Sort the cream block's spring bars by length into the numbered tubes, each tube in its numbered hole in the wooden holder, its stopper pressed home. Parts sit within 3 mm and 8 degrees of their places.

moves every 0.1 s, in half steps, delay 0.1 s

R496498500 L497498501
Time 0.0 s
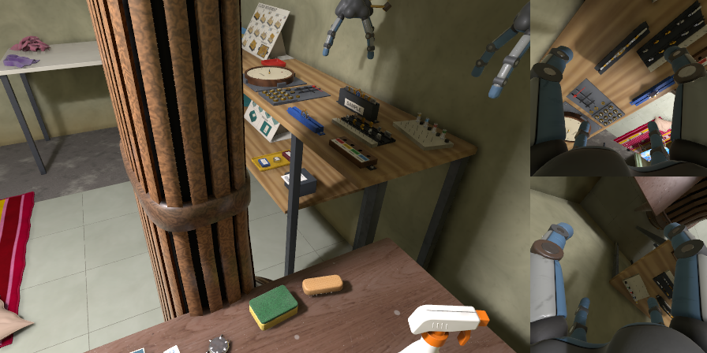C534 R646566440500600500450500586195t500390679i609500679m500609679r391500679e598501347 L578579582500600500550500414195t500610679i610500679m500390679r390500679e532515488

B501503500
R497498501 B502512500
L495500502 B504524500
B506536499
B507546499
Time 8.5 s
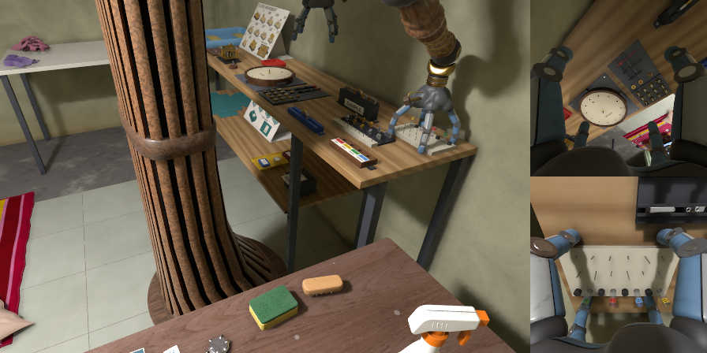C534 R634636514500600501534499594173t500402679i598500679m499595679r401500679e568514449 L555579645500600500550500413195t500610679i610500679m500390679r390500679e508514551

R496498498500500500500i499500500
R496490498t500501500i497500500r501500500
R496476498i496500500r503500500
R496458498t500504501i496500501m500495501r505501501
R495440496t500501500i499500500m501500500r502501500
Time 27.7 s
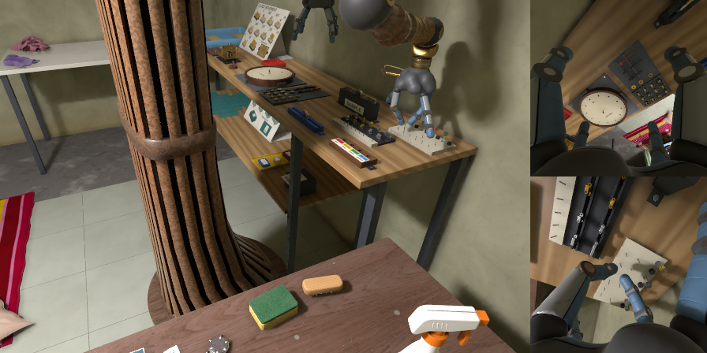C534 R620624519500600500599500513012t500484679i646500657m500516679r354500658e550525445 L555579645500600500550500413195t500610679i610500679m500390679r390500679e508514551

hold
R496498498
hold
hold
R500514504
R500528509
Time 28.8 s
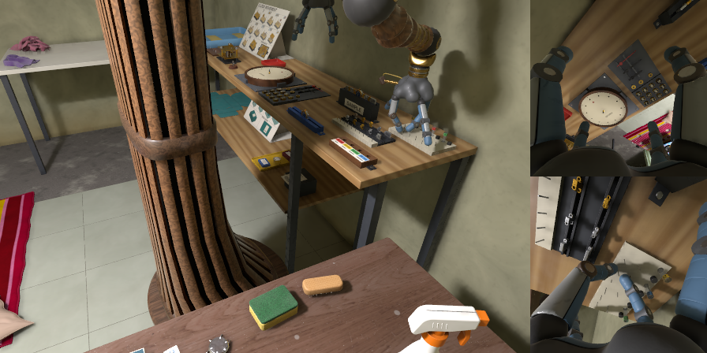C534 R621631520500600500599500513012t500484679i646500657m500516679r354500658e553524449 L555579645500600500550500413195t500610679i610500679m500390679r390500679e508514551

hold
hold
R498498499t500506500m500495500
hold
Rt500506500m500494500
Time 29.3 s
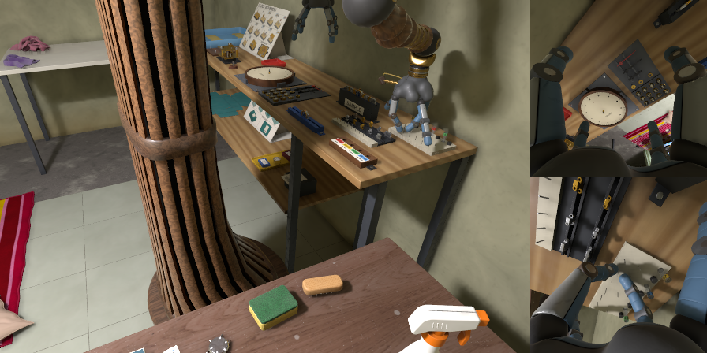C534 R621631520500600500599500513007t500487680i646500657m500514679r354500658e552524449 L555579645500600500550500413195t500610679i610500679m500390679r390500679e508514551

Rt500506499m500494499
R496492498t500503499m500496499
R498484499t500503498i498500502m500496498r502500502
R498470499i497500503r505500504
R500454500i496500504
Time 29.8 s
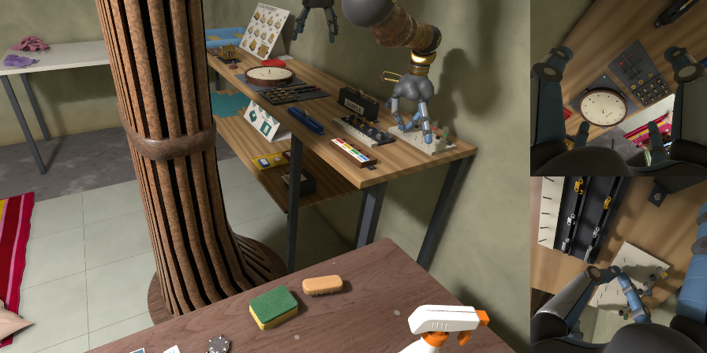C534 R621628520500600500599500513000t500492679i645500658m500510679r355500658e552524448 L555579645500600500550500413195t500610679i610500679m500390679r390500679e508514551

R515454505i495500505m500497498r504500503
R543466516i494500505r504500503
R562478523t500502499i497500503
R565490526i499500500
R554498521
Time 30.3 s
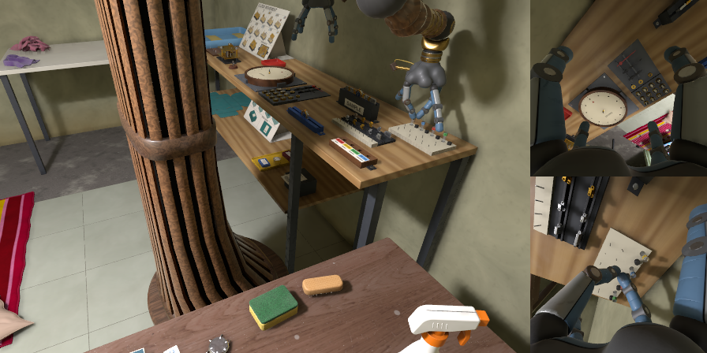C534 R631620524500600500599500513000t500492679i639500664m500510679r362500664e559520450 L555579645500600500550500413195t500610679i610500679m500390679r390500679e508514551

R537498515i499500500r501500501e546464535
R518496508i498500501
hold
R496496498
hold
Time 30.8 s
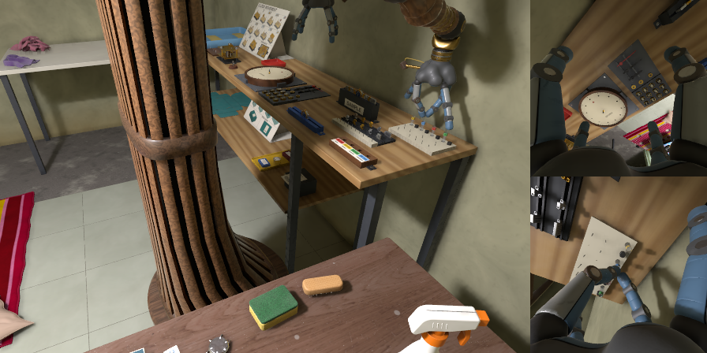C534 R639620527500600500599500513000t500492679i636500665m500510679r363500665e569513457 L555579645500600500550500413195t500610679i610500679m500390679r390500679e508515551

hold
hold
hold
R498498499
hold
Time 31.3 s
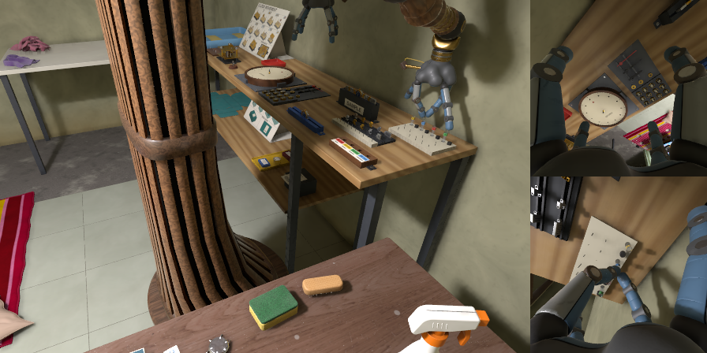C534 R639620527500600500599500513000t500492679i636500665m500510679r363500665e569513457 L555579645500600500550500413195t500610679i610500679m500390679r390500679e508515551

hold
R496504498
R496512498
R496514498
R496512498m500498499
R496508498t500501500m500499500
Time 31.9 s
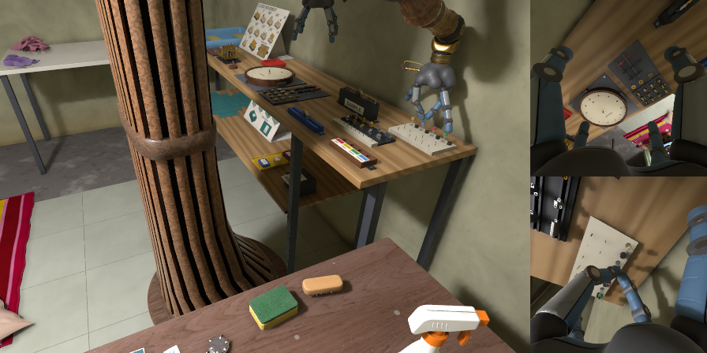C534 R639622527500600500599500513000t500492679i636500665m500510679r363500665e569513459 L555579645500600500550500413195t500610679i610500679m500390679r390500679e508515551

Rt500499500m500501500
Rt500498500m500501500
Rt500498500m500502500
Rt500497500m500503500
Rt500494500i503500498m500505500r497500498
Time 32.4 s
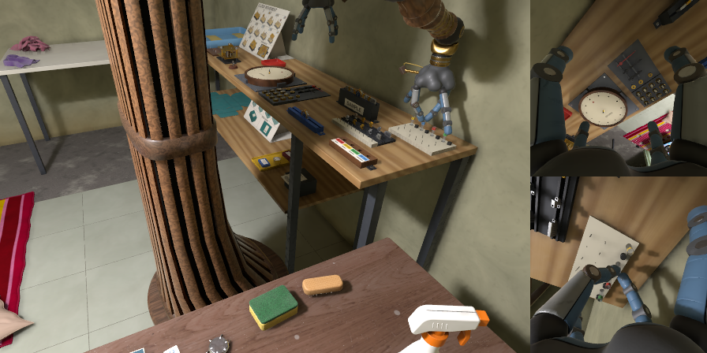C534 R639624527500600500599500513002t500490679i636500665m500511679r363500665e569513459 L555579645500600500550500413195t500610679i610500679m500390679r390500679e508515551

Ri506500496r494500495
Ri507500495r494500495
Ri506500495m500501500r495500495
R494496499r496500497
R484492501500504500500
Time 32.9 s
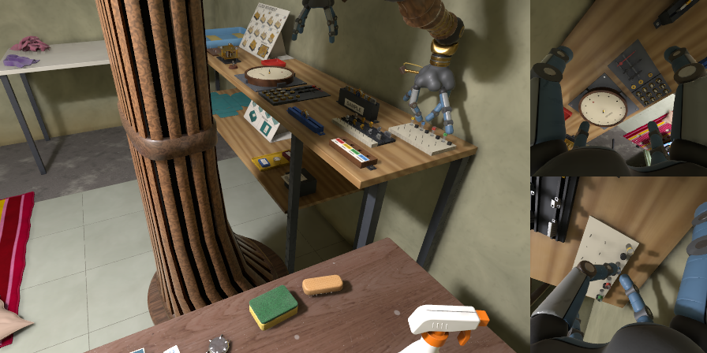C534 R639624527500600500599500513012t500484679i643500660m500516679r357500660e569513459 L555579645500600500550500413195t500610679i610500679m500390679r390500679e508515551

R471488502500506500500
R450492503500510500500i501500499
R435500507500512500500
R442504506500508500500
R458506505500504500500
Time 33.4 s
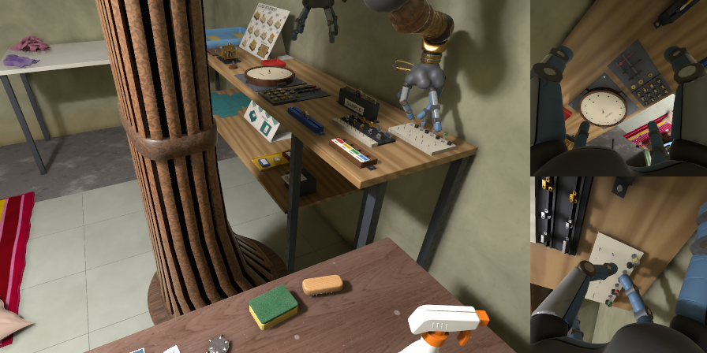C534 R630623528500600500600500506012t500484679i646500658m500516679r354500658e561519455 L555579645500600500550500413195t500610679i610500679m500390679r390500679e508515551

R478504501
R491500500
hold
hold
hold
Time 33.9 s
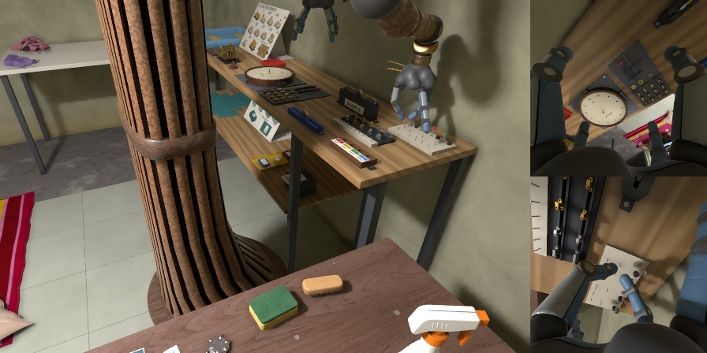C534 R624624529500600500600500505012t500484679i646500657m500516679r354500658e557521454 L555579645500600500550500413195t500610679i610500679m500390679r390500679e508514551

hold
hold
R496498498
R496498498
hold
hold
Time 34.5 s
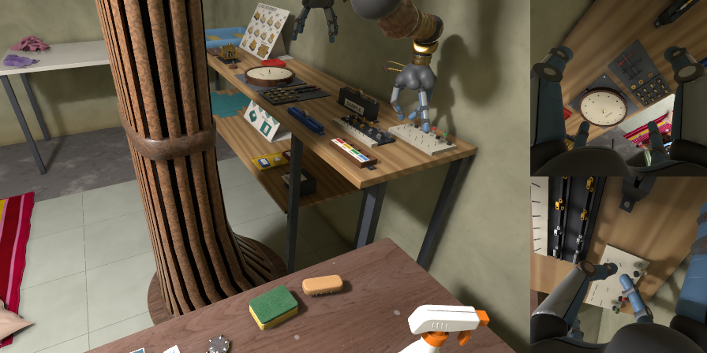C534 R624623528500600500600500505012t500484679i646500657m500516679r354500658e557521453 L555579645500600500550500413195t500610679i610500679m500390679r390500679e508515551

R498508499
R499518502
R500526504
R502528505
R499524502
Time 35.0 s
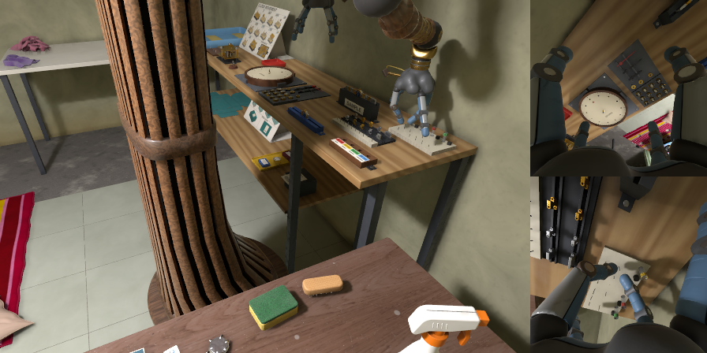C534 R625628529500600500600500505012t500484679i646500657m500516679r354500658e558520456 L555579645500600500550500413195t500610679i610500679m500390679r390500679e508515551

R498516499
hold
R496500498
R496498498t500504500m500497500
Rt500506500m500494500
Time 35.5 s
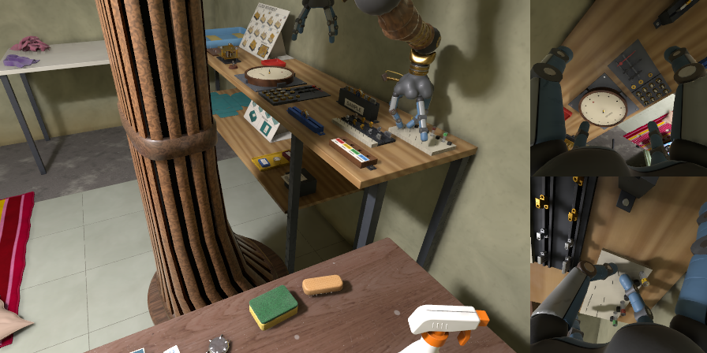C534 R625632529500600500600500505012t500484679i646500657m500516679r354500658e559520458 L555579645500600500550500413195t500610679i610500679m500390679r390500679e508515551

Rt500506500
Rt500506499m500494499
R498496499t500502499m500497499
R498486499t500503498i497500503m500496498r502500501e512492499
R498472499i496500504m500496498r503500503
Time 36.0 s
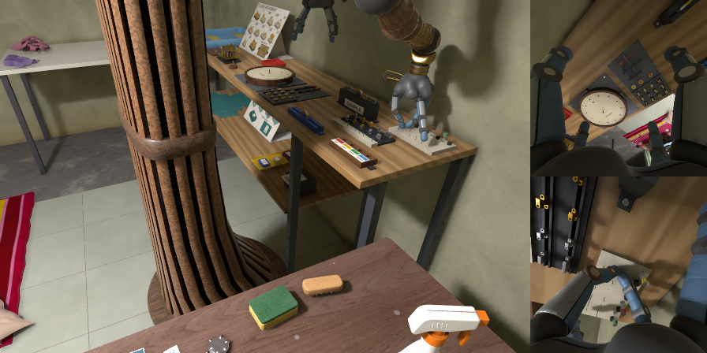C534 R625631529500600500600500505000t500491679i646500657m500510679r354500658e559520458 L555579645500600500550500413195t500610679i610500679m500390679r390500679e508515551

R500456496i495500505r505500504
R505446489i494500505r506500505
R529458467i497500502r504500503
R550480444r504500503
R563494432i498500501
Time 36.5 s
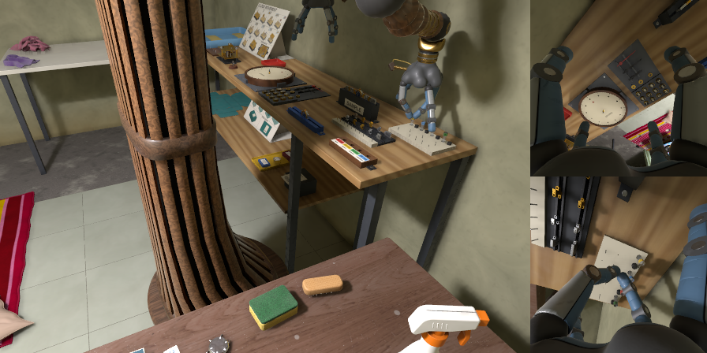C534 R630621525501600500600499505000t500491679i639500664m500509679r361500664e559520452 L555579645500600500550500413195t500610679i610500679m500390679r390500679e508515551

R566498429e542474486
R562498434
R554498441
R537498458
R524496472
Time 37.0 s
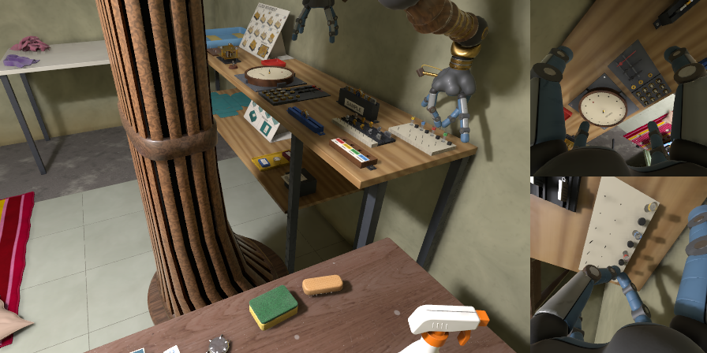C534 R647621507500600500600500505000t500491679i637500664m500509679r363500665e567515448 L555579645500600500550500413195t500610679i610500679m500390679r390500679e508515551

R509498486
hold
R496498500
hold
hold
R496508500
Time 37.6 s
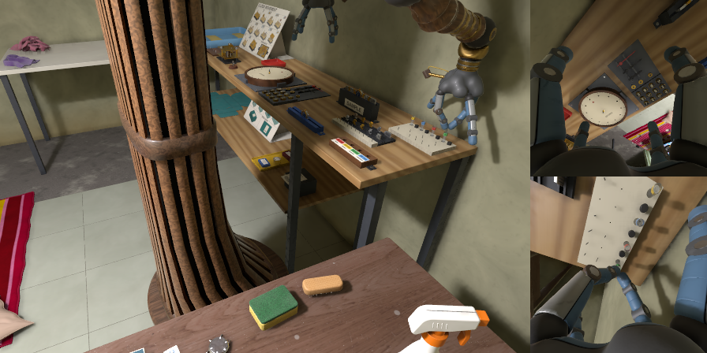C534 R649621505500600500600500505000t500491679i637500664m500509679r363500665e569514447 L555579645500600500550500413195t500610679i610500679m500390679r390500679e508515551

R496516500t500502499
R497510501t500501500m500499500
Rt500499500m500501500
Rt500499500m500501500
R496498498t500498500m500502500
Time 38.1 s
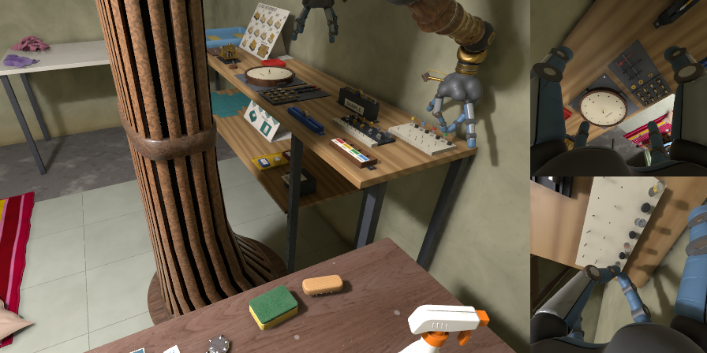C534 R649624505500600500600500505000t500490679i637500664m500510679r363500665e569513449 L555579645500600500550500413195t500610679i610500679m500390679r390500679e508515551

Rt500497500m500503500
Rt500495500i502500499m500505500r498500499
Ri505500496r495500496
Ri506500495m500503500r494500495
R496496500i506500495r495500496
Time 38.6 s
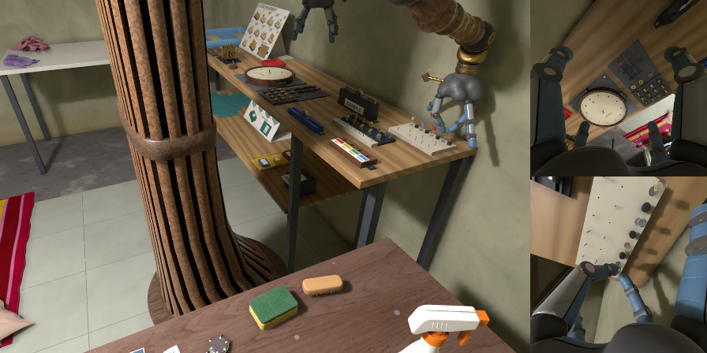C534 R649624505500600500600500505010t500485679i640500662m500515679r360500663e569514449 L555579645500600500550500413195t500610679i610500679m500390679r390500679e508515551

Rr495500496
R487492494r495500496
R478488485i501500499r497500497
R463494471
R453500465e459526465
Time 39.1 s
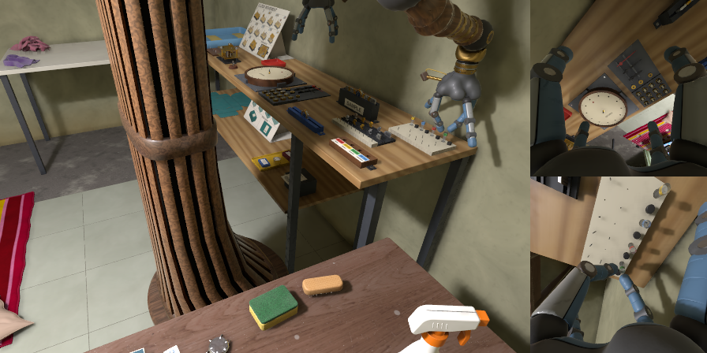C534 R647622503500600500600500505011t500485679i645500658m500516679r355500659e566516446 L555579645500600500550500413195t500610679i610500679m500390679r390500679e508515551

R454504470e464520472
R468504478
R483502490
hold
hold
